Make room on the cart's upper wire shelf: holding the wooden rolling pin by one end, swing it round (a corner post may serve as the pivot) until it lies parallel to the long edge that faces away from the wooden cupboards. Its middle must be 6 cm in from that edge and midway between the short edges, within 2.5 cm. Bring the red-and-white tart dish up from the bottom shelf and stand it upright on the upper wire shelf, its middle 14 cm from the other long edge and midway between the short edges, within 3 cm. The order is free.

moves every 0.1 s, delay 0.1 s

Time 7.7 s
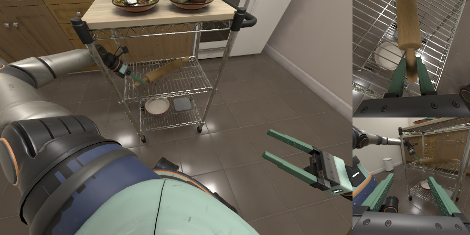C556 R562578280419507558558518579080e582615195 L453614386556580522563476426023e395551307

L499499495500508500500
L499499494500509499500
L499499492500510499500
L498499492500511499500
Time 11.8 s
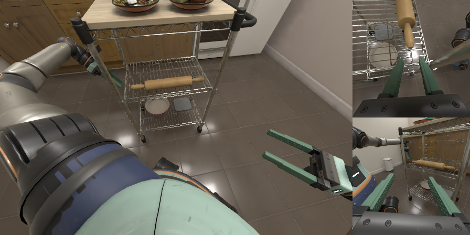C556 R562578280419507558558518579080e582615195 L426609371563577496510486401035e394556305

L474531466506502505500e488529459
L482533461505502507500
L491532459504501508500
L501532460505501508497
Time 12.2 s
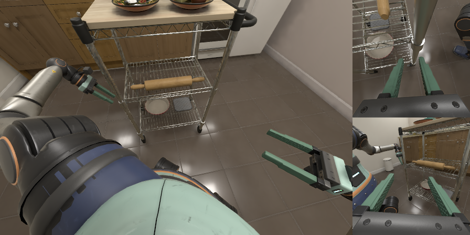C556 R562578280419507558558518579080e582615195 L416623356557582502509497400035e389572286

L510533461506500508500e503524450
L518534465507500509500e510528452
L526534472509500509500e513524456
L533533480511500509497e513518463
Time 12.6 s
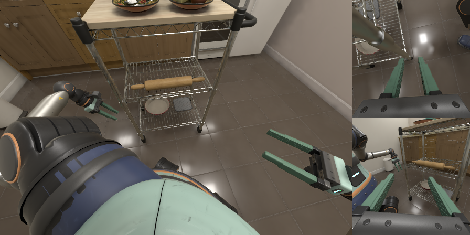C556 R562578280419507558558518579080e582615195 L422637340545589511508508401032e390582264

L537532487512501509500e513515472
L539531495511502509500e513516485
L540532502510502509500e515519497
L538532510509503509500e516522509
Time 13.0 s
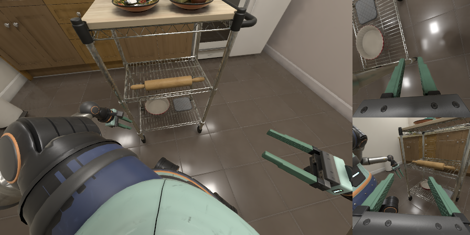C556 R562578280419507558558518579080e582615195 L439651336533591526505526404029e396590252

L534532517508504507500e518524518
L529533525507505506497e521525523
L525533532507505505500
L518532538507504505500
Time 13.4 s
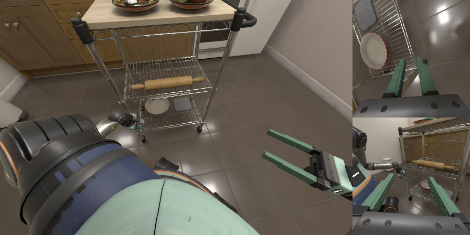C556 R562578280419507558558518579080e582615195 L455667347525590536494539408026e407603262

L509529542507503505500
L502528546508502505500
L497527547508500506500
L493526547508499506500
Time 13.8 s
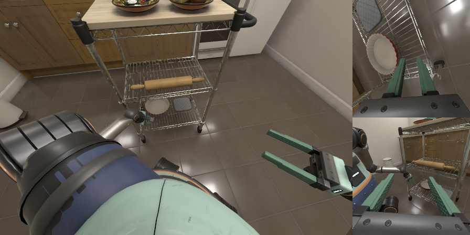C556 R562578280419507558559518579080e582615195 L457679364520587544489547412026e414608273

L491526545507499506500e528509529
L492525538505499505500e528507527
L494522529504498504500e525503524
L495517520503498503500
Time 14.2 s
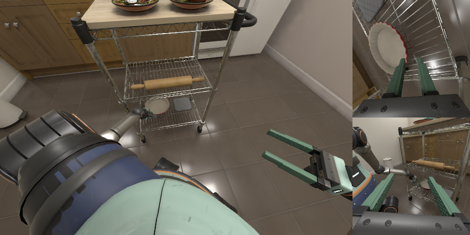C556 R562578280419507558558518579080e582615195 L455689383512584552485554417026e426612286

L498513511
L499507506
hold
L500500500
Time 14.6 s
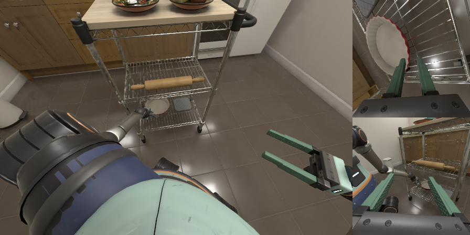C556 R562578280419507558558518579080e582615195 L454694387510584554485555418026e432612293

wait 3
L500501500
hold
L500501501
hold
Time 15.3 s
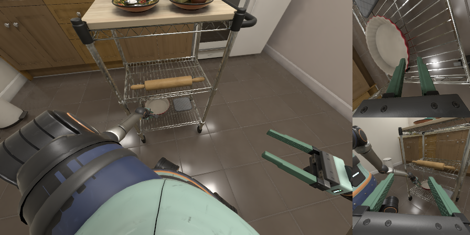C556 R562578280419507558558518579080e582615195 L454694387510584554485555418026e432612293

hold
hold
L502503503
L504507507
L505509509501499500500
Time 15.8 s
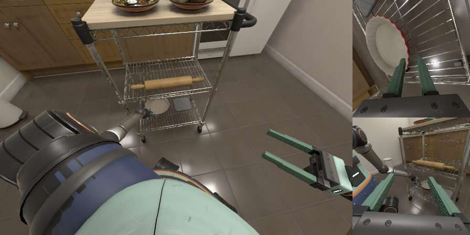C556 R562578280419507558558518579080e582615195 L454695388510584554485555418026e433612294

L504510509501499501496
L503510507
L502508506500499500493
L502507505
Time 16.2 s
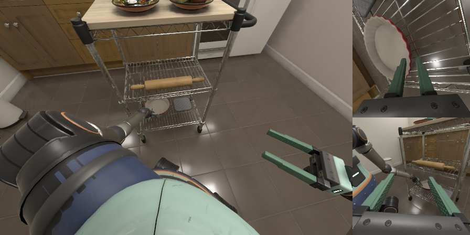C556 R562578280419507558558518579080e582615195 L456699392509583555486556418022e439610300

L501506504
L501505504
L501504503
L500504502
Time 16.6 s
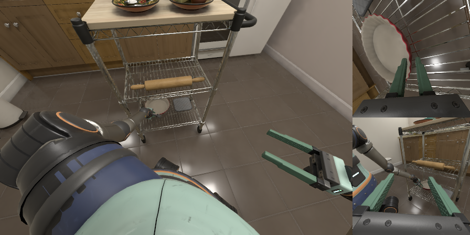C556 R562578280419507558558518579080e582615195 L457702394509583555486556418019e444609304

L500504502
L501502502
L500502501
hold
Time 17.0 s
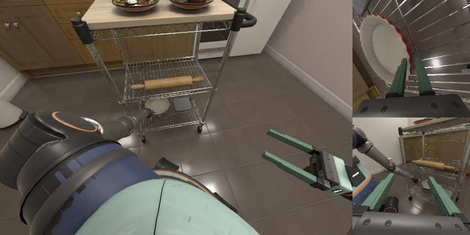C556 R562578280419507558558518579080e582615195 L457703395509583555486556418019e447607308

hold
hold
L500500499
L500500497
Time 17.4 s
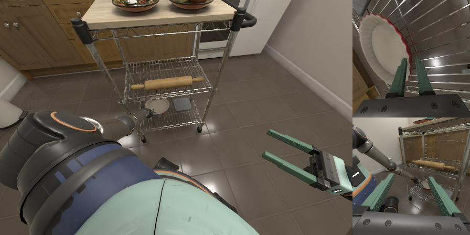C556 R562578280419507558558518579080e582615195 L457703395509583555486556418019e448606309

L499500496
L499500495
L499500494
L498501492
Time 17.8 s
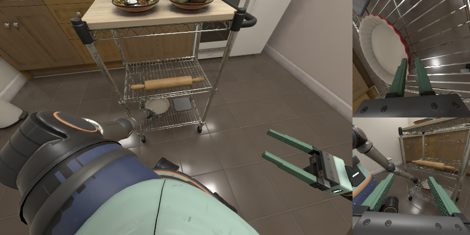C556 R562578280419507558558518579080e582615195 L457703394509583555486556418019e445608306

L498501491
L499501490499500500500
L499501489
L498501489
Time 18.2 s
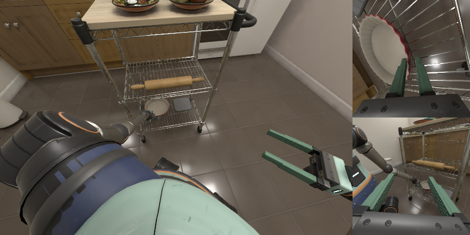C556 R562578280419507558558518579080e582615195 L456703390509583555486555418019e441610300

L498501490
L499502494
L501503499
L501504503499500500500
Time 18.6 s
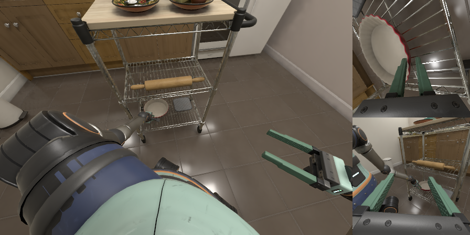C556 R562578280419507558558518579080e582615195 L455703386509583555486555418019e438612296

L501505505
L501503505
hold
L501500501
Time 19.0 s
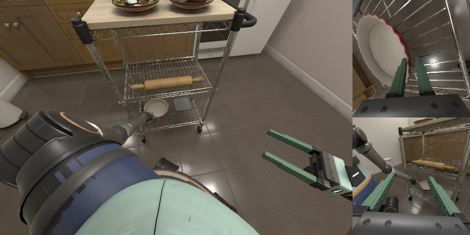C556 R562578280419507558558518579080e582615195 L456705388509584554486555417019e441611300

hold
hold
L501503502500500500495
L501505504500500500481
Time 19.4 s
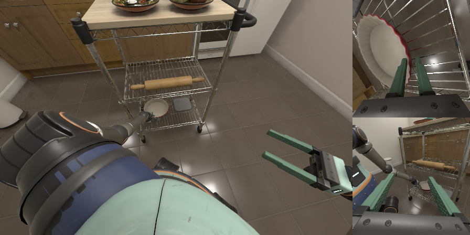C556 R562578280419507558558518579080e582615195 L456705388509584554486555417019e441611300

L500503503
hold
hold
hold
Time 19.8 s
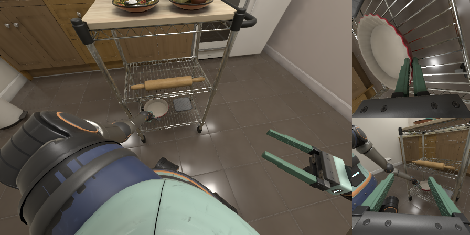C556 R562578280419507558558518579080e582615195 L456706390509584554486555417007e444609303

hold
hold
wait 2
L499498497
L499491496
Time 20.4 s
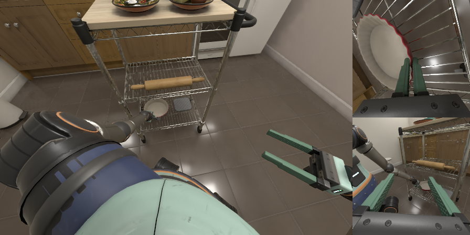C556 R562578281419507558558518579080e582615195 L456706390509584553486554417006e444609303

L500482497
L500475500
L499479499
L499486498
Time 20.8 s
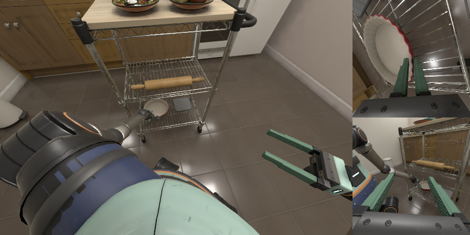C556 R562578280419507558558518579080e582615195 L456699387508584553486554417012e437611296

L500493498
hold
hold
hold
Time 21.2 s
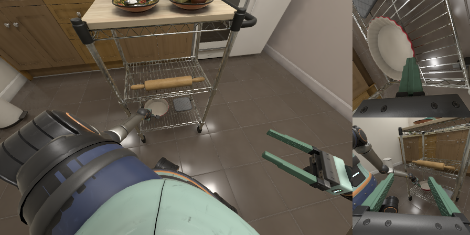C556 R562578280419507558558518579080e582615195 L456696387509584554486555417000e433612294

hold
hold
L499501499500500500524
L498502497
L497502496
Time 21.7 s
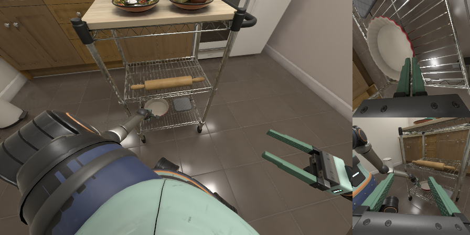C556 R562578280419507558558518579080e582615195 L456696387509584554486555417007e433612293

L498502497
L499502498
L500502499
L500505503
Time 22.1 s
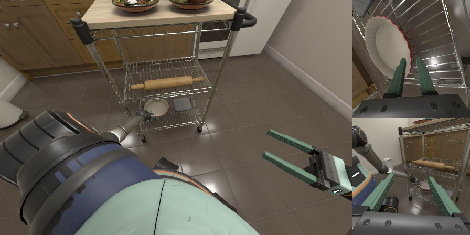C556 R562578280419507558558518579080e582615195 L455697385509584554487555417024e433612292

L501510507500500500493
L502514508
L502514508
L502513508
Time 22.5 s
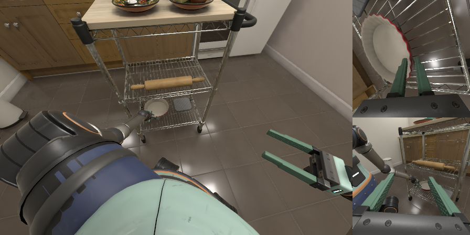C556 R562578280419507558558518579080e582615195 L455702388509584554486555417017e437611297

L501510507500500500496
L501508505
L500505503
L500503501
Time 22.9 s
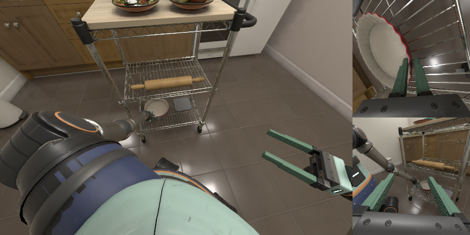C556 R562578280419507558558518579080e582615195 L456706391509584554486555417013e444608305

hold
L500502501500500500487
hold
hold
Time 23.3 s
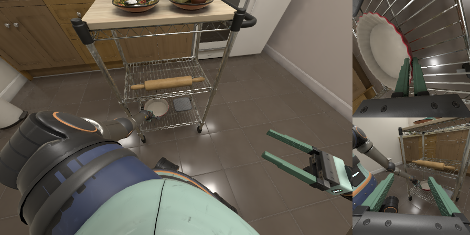C556 R562578281419507558558518579080e582615195 L456706392509584554486554417007e446607307

hold
hold
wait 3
L500501498
L500499498
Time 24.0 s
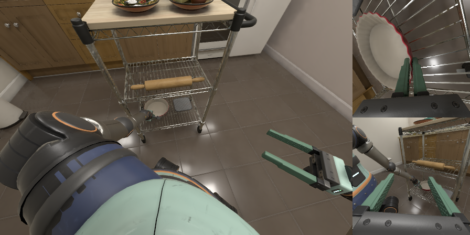C556 R562578280419507558558518579080e582615195 L456706392509584553486554417006e446607307

L500496498
L499492498
L499487500
L500485501
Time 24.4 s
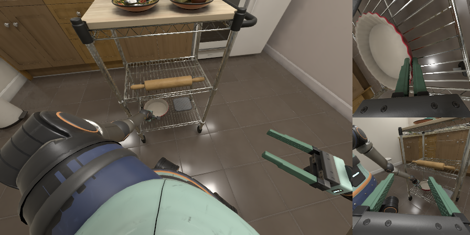C556 R562578280419507558558518579080e582615195 L456705389508585551486552416007e443609304

L500485499
L500484497
L499486499
L500489500
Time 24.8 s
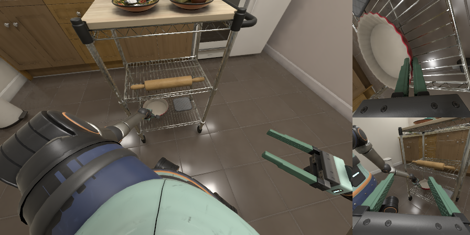C556 R562578280419507558558518579080e582615195 L456699388508585552486552416007e436610298

L500494500
L500496501
hold
hold
L500497501504500500500
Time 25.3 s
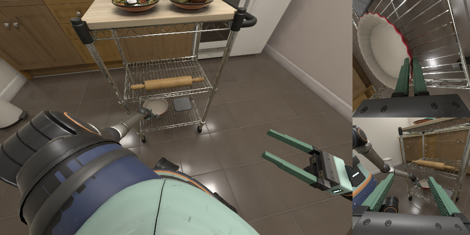C556 R562578280419507558558518579080e582615195 L455698388509585552486552416007e434610297

hold
L501498500503501499500
L503497500503502499500
L505496498503504499500
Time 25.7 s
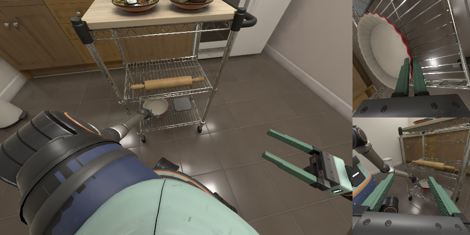C556 R562578280419507558558518579080e582615195 L455698388509585553486553417007e434611296

L507495497504506499500
L508494496504507499500
L510494494503508499500
L512493493503509498500
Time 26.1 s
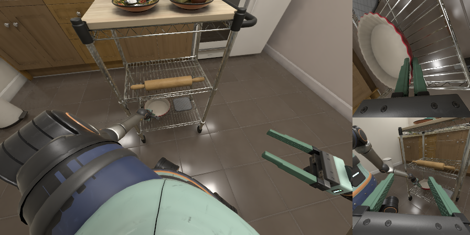C556 R562578280419507558558518579080e582615195 L458697386514584553479555419007e431610295

L513493492503510498500
L512492491504510498500e490499496
L513492491504510498500e491500495
L512492489503510498500e489499495
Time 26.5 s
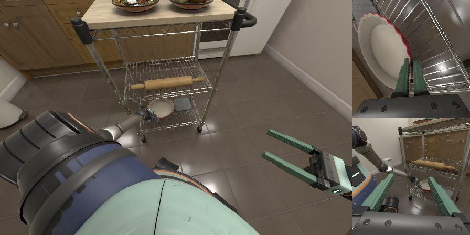C556 R562578280419507558558518579080e582614195 L464694382523583551469556423007e427609293

L513491489504509498500
L513491488504509498500
L513490487504510497500
L512489487504510497500
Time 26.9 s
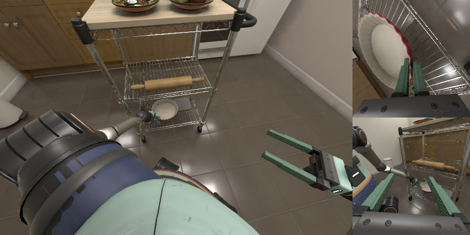C556 R562578280419507558558518579080e582615195 L469692377531581549459558430007e422608291

L512489485505509497500
L512489486505508497500
L510490487504506497500
L508491490503505497500
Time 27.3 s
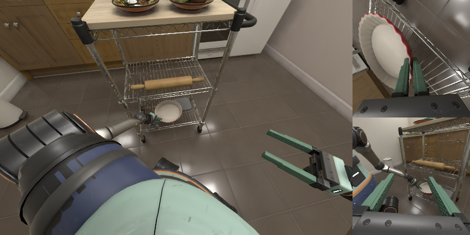C556 R562578280419507558558518579080e582615195 L475688370540578547451562439007e417605289

L506493492503504497500
L504494495
hold
hold
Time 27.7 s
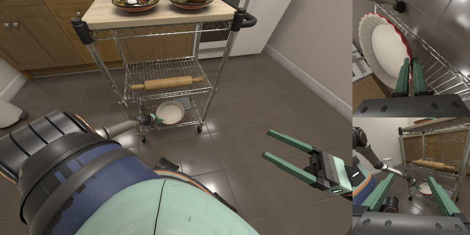C556 R562578280419507558558518579080e582615195 L477686366544577546448564443007e414604288

hold
hold
L500497501502500497500
L501496500
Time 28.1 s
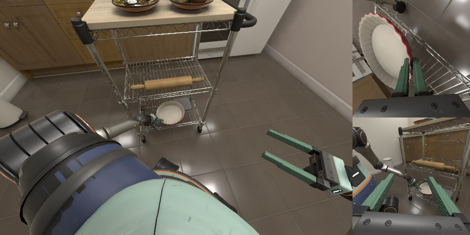C556 R562578280419507558558518579080e582615195 L477686366544577546449564443007e414604288

L504494498504501497500
L508491494505501497500
L511488490505502496500
L515484486506502496500
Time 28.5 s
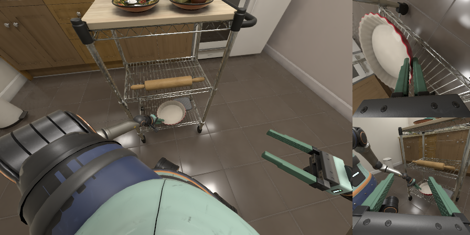C556 R562578280419507558558518579080e582615195 L479684365546575548449566445007e414604286

L520479482506503496500
L523475478504503497500
L524471477502504499500
L525469475500505500500
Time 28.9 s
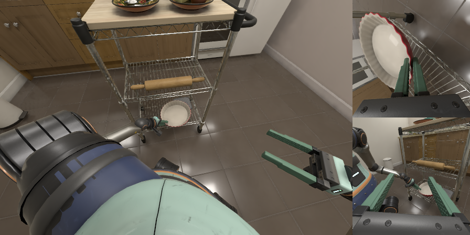C556 R562578280419507558558518579080e582615195 L487676356549572549448570450008e413607277

L526467474499505501500
L526467474498505502500
L525466476497505503500
L525465476497506503500
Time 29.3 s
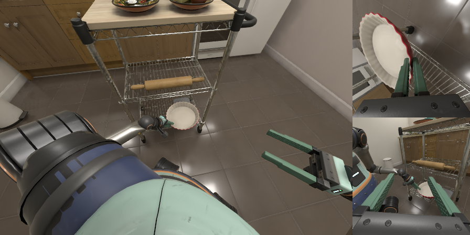C556 R562578280419507558558518579080e582615195 L497662345548577542441563450008e414608273

L524463477497506502500
L523463479498507502500
L524461481499507501500e516505517
L524459483500507499500e518505517
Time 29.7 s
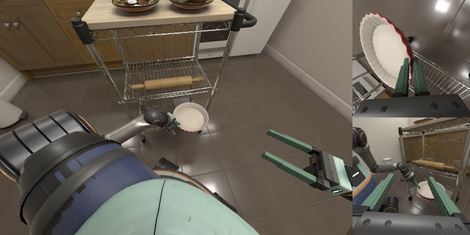C556 R562578280419507558558518579080e582615195 L507647335545583533431555453008e418610279

L522457487501507496500e516502518
L520454491503508495500e515499519
L515454496504507494500e513496519
L511452502504506492500e510494518
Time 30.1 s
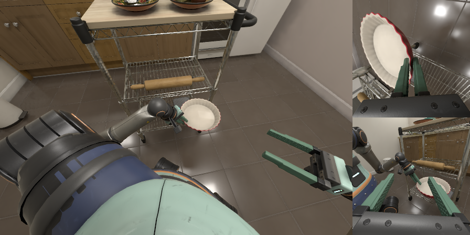C556 R562578280419507558558518579080e582615195 L515629330549583528427556461008e425611288

L503454511504504491500e504491517
L496455518505502491500e500489517
L489459523505499492500e496488515
L484463527504497493500e495488512
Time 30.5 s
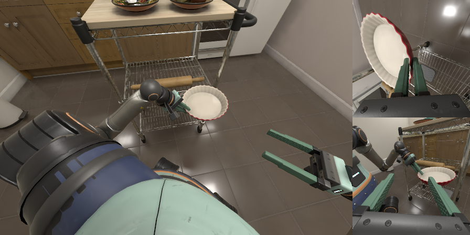C556 R562578280419507558558518579080e582615195 L515610336557577529431564467008e428608297

L481468530504496494500e494488509
L478472533504494494500e493489507
L477476535503493494500e493490505
L476478537503492494500e495491505
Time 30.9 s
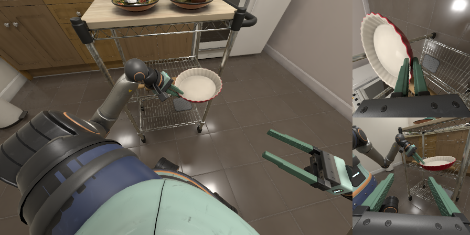C556 R562578280419507558558518579080e582615195 L506597349559572535437569465008e424603302

L476482537504490495500e497493503
L476485539504488495500e498494502
L478489539504487495500e500496502
L481495536504487495500e503499501
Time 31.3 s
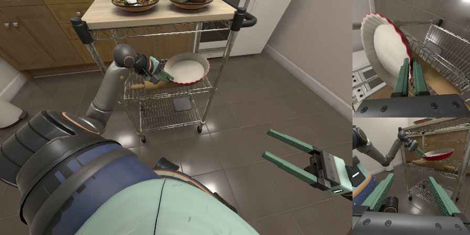C556 R562578280419507558558518579080e582615195 L495591366556569546446573457008e422600305

L484499534503487495500e505501500
L487501532503486495500e506501500
L489504529504486496500e507503499
L490507527504486497500e509504499
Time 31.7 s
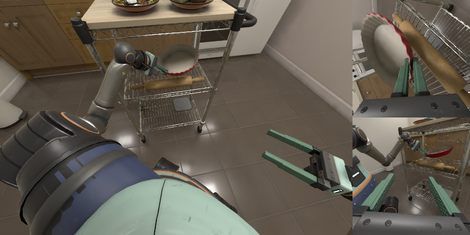C556 R562578280419507558558518579080e582615195 L489592381548566558459575449008e423600306

L491508526503487497500e510504500
L491509525503487497500e512504501
L491511525502488497500e511503502
L490512523501489498500e511500505
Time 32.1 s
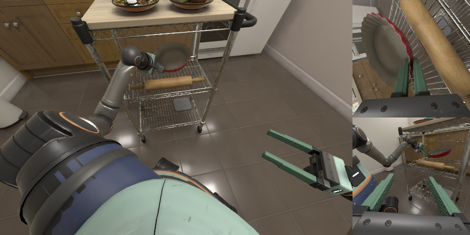C556 R562578280419507558558518579080e582615195 L484597392536565567471576442008e427601306

L488510521499491500500e509497508
L487509518498493501500e506494510
L486507514497497502500e502493509
L488507508497500502500
